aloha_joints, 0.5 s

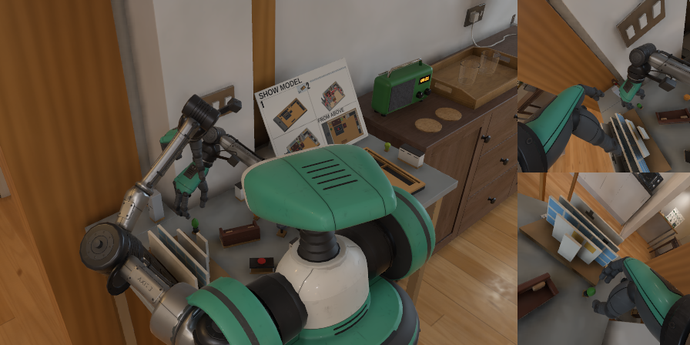R joints 72 9 -29 54 67 -98 -68, 615 -68 91, 0 -1 -100, -8 100 -1, 44, tips 15 17 124, 24 76 125, 6 76 126, -10 40 66, -22 40 59. L joints 103 15 -58 95 56 -111 64, 520 -11 325, 0 0 -100, -100 0 0, 96, tips 15 12 123, 24 -105 124, 6 -106 125, -10 -40 66, -21 -39 60. Torso joints 201. Base. Camera -402 514 1070, 63 -51 -59, -64 -77 -1
[1.793, 0.263, -1.016, 1.654, 0.984, -1.936, 1.112, 1.00, 0.015, 0.012, 0.123, 0.024, -0.105, 0.124, 0.006, -0.106, 0.125, -0.010, -0.040, 0.066, -0.021, -0.039, 0.060, 1.263, 0.162, -0.503, 0.946, 1.174, -1.702, -1.189, 0.45, 0.015, 0.017, 0.124, 0.024, 0.076, 0.125, 0.006, 0.076, 0.126, -0.010, 0.040, 0.066, -0.022, 0.040, 0.059, 0.201, 0.000, 0.000, 0.000]

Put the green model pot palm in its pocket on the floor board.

[1.796, 0.261, -1.015, 1.652, 0.985, -1.937, 1.111, 1.00, 0.015, 0.012, 0.123, 0.024, -0.106, 0.124, 0.005, -0.106, 0.125, -0.010, -0.040, 0.066, -0.021, -0.039, 0.059, 1.205, 0.214, -0.550, 1.035, 1.203, -1.612, -1.077, 0.34, 0.015, 0.022, 0.124, 0.024, 0.071, 0.125, 0.006, 0.070, 0.126, -0.010, 0.040, 0.066, -0.022, 0.040, 0.059, 0.200, 0.000, 0.000, 0.000]
